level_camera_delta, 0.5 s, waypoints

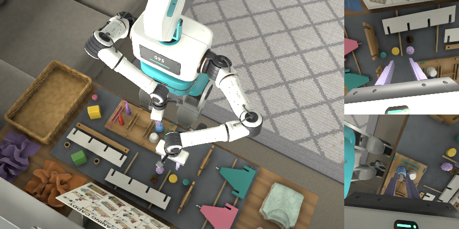R -17 1454 695, -1 100 0, -22 0 -97, 28. L 38 1455 485, 0 100 0, -89 0 45, 53. Base. Camera 1583, 3 89 45, 100 -3 0

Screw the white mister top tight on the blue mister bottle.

R500500500500411500496 L500500500 B500500500
